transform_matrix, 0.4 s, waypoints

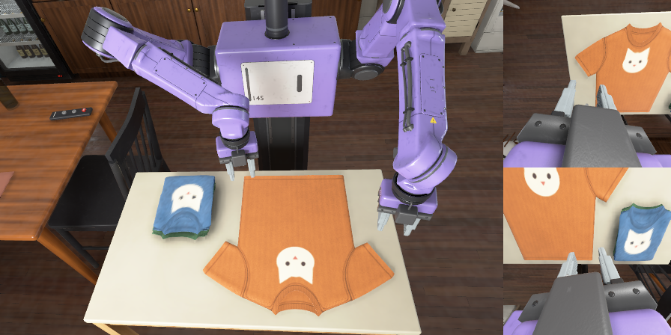R 381 -92 218, 0 0 -100, 21 -98 0, 42. L 550 253 247, 0 0 -100, -20 -98 0, 42. Base. Camera 930 34 894, -64 -12 -76, -7 99 -9
right matrix: 0.978 0.207 -0.004 0.381 0.207 -0.978 0.000 -0.092 -0.004 -0.001 -1.000 0.218; gripper: 0.042
left matrix: 0.980 -0.200 -0.001 0.550 -0.200 -0.980 0.000 0.253 -0.001 0.000 -1.000 0.247; gripper: 0.042
base: 0.000 0.000 0.000

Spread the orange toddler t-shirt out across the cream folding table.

right matrix: 0.747 0.665 0.007 0.466 0.665 -0.747 -0.001 -0.092 0.005 0.005 -1.000 0.158
left matrix: 0.759 -0.651 0.000 0.570 -0.651 -0.759 -0.005 0.228 0.003 0.004 -1.000 0.176
base: 0.000 0.000 -0.001
